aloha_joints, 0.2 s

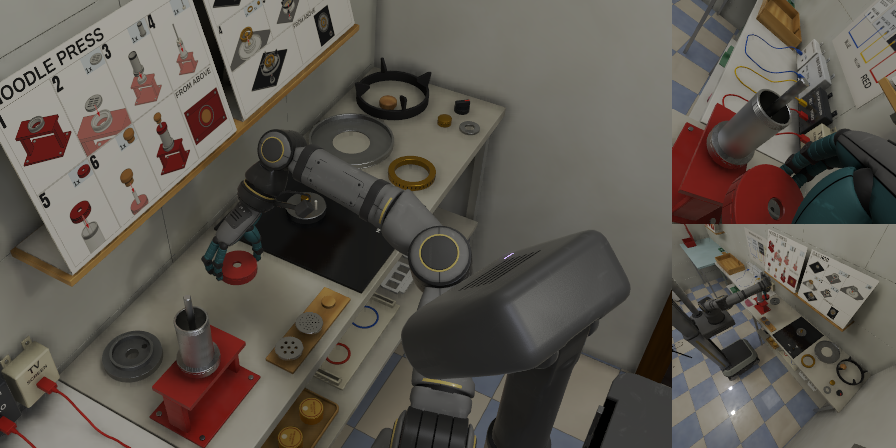R joints -106 -63 -94 69 -29 82 -70, 495 -172 234, 1 0 -100, 43 90 0, 60, tips 14 3 105, 17 76 106, 3 76 105. Torso joints 537. Base. Camera -104 538 1186, 36 -63 -69, -87 -50 0
[-1.845, -1.105, -1.638, 1.202, -0.506, 1.438, -1.218, 0.75, 0.014, 0.003, 0.105, 0.017, 0.076, 0.106, 0.003, 0.076, 0.105, 0.537, 0.000, 0.000, 0.000]

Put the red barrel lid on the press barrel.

[-1.963, -1.064, -1.583, 1.080, -0.469, 1.627, -1.276, 0.56, 0.014, 0.018, 0.104, 0.017, 0.067, 0.106, 0.004, 0.071, 0.105, 0.537, 0.000, 0.000, 0.000]
